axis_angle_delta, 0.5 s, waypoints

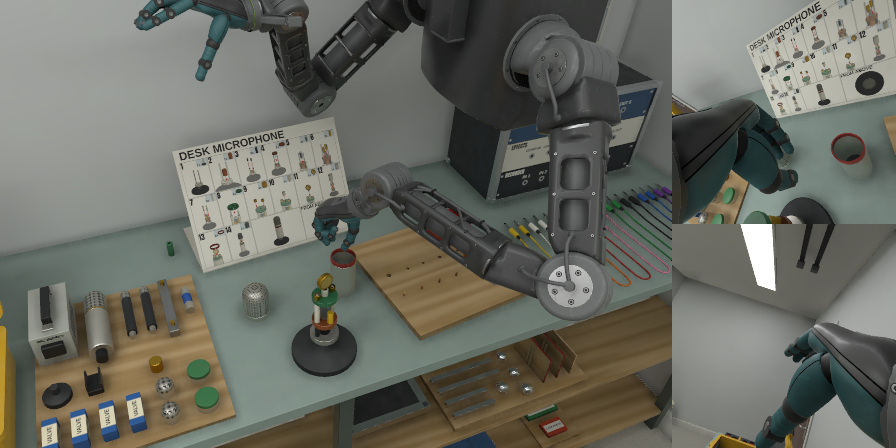R 583 -62 629, 76 30 -57, 61 -7 79, 96, tips 15 -12 123, 21 106 124, 4 106 125, -13 107 122. L 331 31 218, 2 -2 -100, -54 84 -3, 21, tips 15 -28 124, 24 -64 125, 6 -66 125, -10 -40 66. Base. Camera 734 885 1009, -33 -71 -62, -91 41 2

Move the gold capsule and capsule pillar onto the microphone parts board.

right position: 0.0 0.0 0.0; thumb: 0.0 0.0 0.0
left position: 3.4 4.7 3.1; rotation: -0.04 0.01 -1.00 10.4; gripper: 0.8; thumb: 0.0 -0.6 -0.1; index: 0.0 0.3 -0.1; middle: 0.0 0.3 -0.1; ring: 0.0 0.0 -0.1
base: 0.0 0.0 0.0
